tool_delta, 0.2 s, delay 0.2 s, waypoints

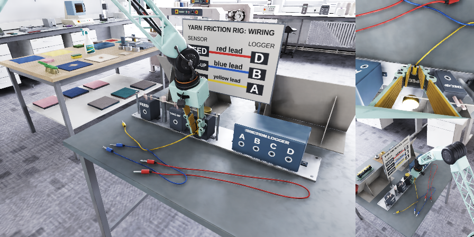R 70 507 825, 17 95 24, -82 0 57, 28. Camera 582, -1 48 87, 100 2 0

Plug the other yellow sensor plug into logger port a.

R517509449500500500500
